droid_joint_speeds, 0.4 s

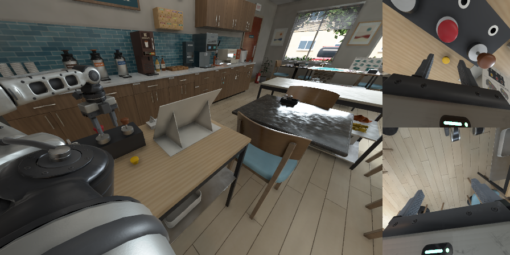R joints -6 137 42 99 -36 105 -142, 311 -256 445, 0 0 -100, 0 100 0, 110. L joints 73 124 -74 92 99 -91 -100, 145 643 189, -1 0 -100, 94 35 0, 56. Torso joints 385. Base. Head 48 32. Camera 100 66 479, 57 63 -54, 74 -67 0

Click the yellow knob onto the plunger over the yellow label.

[0.00, 0.00, 0.00, 0.00, 0.00, 0.00, 0.00, 0.00, 0.06, -0.09, -0.52, 0.52, -0.16, 0.53, 0.81, 0.49, 0.000, 0.000, 0.000, 0.000, 0.00, 0.00]
